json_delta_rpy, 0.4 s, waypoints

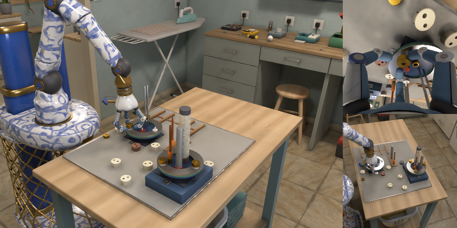R 403 116 892, 11 1 -99, 15 99 3, 37, tips 0 -26 133, 26 11 133, -22 12 132. Base. Camera 1228 -717 1538, -53 72 -45, 80 60 1

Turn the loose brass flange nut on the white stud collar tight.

{"arm": {"position": {"x": -19.6, "y": -10.7, "z": 0.2}, "rotation": {"roll": 0.2, "pitch": -0.5, "yaw": -0.3}, "grip": 0.25, "index": {"index_x": -4.0, "index_y": 3.0, "index_z": -1.0}, "middle": {"middle_x": 0.4, "middle_y": 0.2, "middle_z": -0.1}}, "base": {"forward": 0.2, "left": 0.0, "turn_left": 0.0}}
